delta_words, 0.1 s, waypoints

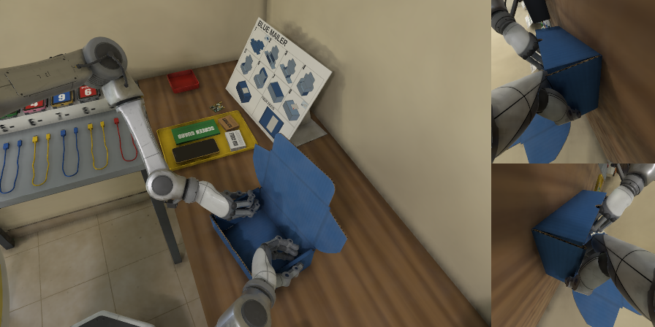R 110 726 356, 83 41 38, -45 8 89, 14, tips 16 35 133, 25 66 135, 7 65 134, -11 68 131. L -2 735 546, 73 37 58, -60 -8 80, 18, tips 17 -42 135, 25 -74 137, 7 -79 136, -10 -56 125. Base. Camera 795, 0 74 68, 100 1 0

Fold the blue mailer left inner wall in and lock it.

R down 1 away 1 close 13t502508498i500499500m500500500r500501500 L left 1 up 4 away 1 tipaway 0 close 15t500499500i498500501m500500500r499506500 B500500500
